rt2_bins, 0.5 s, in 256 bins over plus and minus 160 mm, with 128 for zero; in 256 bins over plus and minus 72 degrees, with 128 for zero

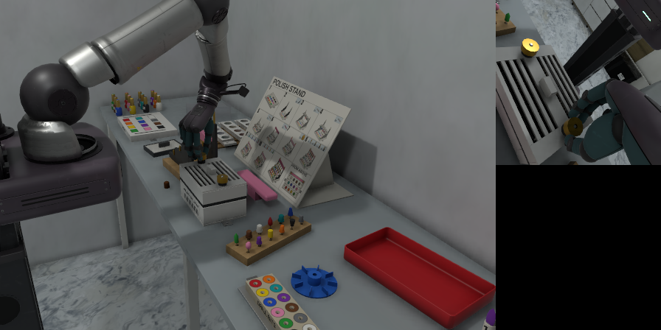R 428 203 127, 0 -1 -100, -87 -50 0, 22, tips 14 26 124, 24 63 126, 6 63 126, -10 40 66, -21 39 60. Base. Camera -23 -860 599, 45 80 -40, 87 -49 1

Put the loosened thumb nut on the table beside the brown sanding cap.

0 128 128 130 128 128 218 244 129 142 123 126 121 125 127 121 124 128 128 125 128 129 124 128 128 128
